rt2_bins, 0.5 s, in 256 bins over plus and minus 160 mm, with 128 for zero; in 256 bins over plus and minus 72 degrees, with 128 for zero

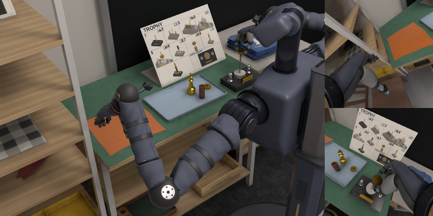R 468 -349 952, 2 34 -94, 100 -6 0, 18, tips 15 24 124, 15 70 125, 6 45 63, -10 42 56, -22 42 51. L 408 453 1009, 0 0 -100, -100 0 0, 96, tips 15 12 123, 21 -106 124, 4 -106 125, -13 -107 122, -28 -104 102. Base. Camera -546 1112 1918, 59 -55 -59, -71 -70 -6

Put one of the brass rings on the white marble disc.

0 128 129 119 128 128 128 246 128 128 128 128 128 128 128 128 128 128 129 127 128 128 128 128 128 128 128 128 128 0 128 128 128 128 128 128 128 128 128 128 128 128 128 128 128 128 128 128
